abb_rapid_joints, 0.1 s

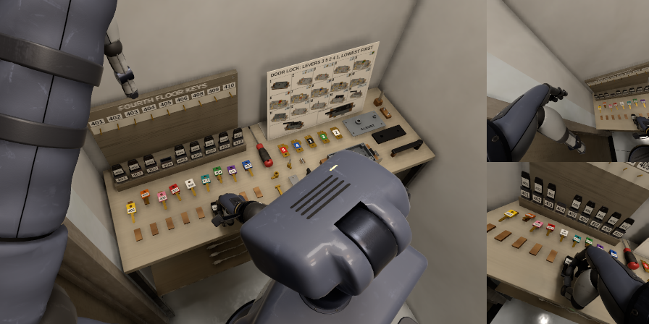R joints -8 17 -32 125 -16 -78 69, 409 -113 39, 14 27 -95, 89 -45 0, 0, tips 17 36 107, 19 51 107, 7 44 67, -10 42 60, -21 41 54. L joints 155 12 -91 59 112 -108 50, 412 48 762, 0 0 -100, -100 0 0, 96, tips 15 12 123, 21 -106 124, 4 -106 125, -13 -107 122, -28 -104 102. Torso joints 816. Base. Camera 53 176 1061, 37 -40 -84, -73 -69 1
T_ROB_R: MoveAbsJ [-8.0,17.3,-31.7,125.2,-16.2,-77.7,69.2], vmax, fine, tool0;
T_ROB_R: g_MoveTo 0.0;
T_ROB_R: Set_thumb [17.4,35.8,106.8];
T_ROB_R: Set_index [19.2,51.4,107.5];
T_ROB_R: Set_middle [6.6,44.2,67.3];
T_ROB_R: Set_ring [-10.3,41.7,60.0];
T_ROB_R: Set_little [-21.5,40.5,54.0];
T_ROB_L: MoveAbsJ [155.1,12.2,-91.0,58.8,111.6,-108.1,49.9], vmax, fine, tool0;
T_ROB_L: g_MoveTo 96.0;
T_ROB_L: Set_thumb [15.0,12.0,123.1];
T_ROB_L: Set_index [21.1,-105.7,124.2];
T_ROB_L: Set_middle [4.0,-106.2,125.3];
T_ROB_L: Set_ring [-12.5,-106.9,121.5];
T_ROB_L: Set_little [-28.1,-104.4,102.2];
Set_torso [815.9];
Set_base [0.0,0.0,0.0];

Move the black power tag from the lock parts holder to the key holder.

T_ROB_R: MoveAbsJ [-9.1,17.3,-31.8,123.1,-17.1,-74.8,70.3], vmax, fine, tool0;
T_ROB_R: Set_thumb [17.5,37.6,106.0];
T_ROB_R: Set_index [19.7,48.8,106.0];
T_ROB_R: Set_middle [6.6,44.3,67.6];
T_ROB_R: Set_ring [-10.4,41.7,60.2];
T_ROB_R: Set_little [-21.1,40.6,53.9];
T_ROB_L: MoveAbsJ [155.1,12.2,-91.0,58.8,111.6,-108.0,49.9], vmax, fine, tool0;
Set_base [0.1,0.0,0.0];
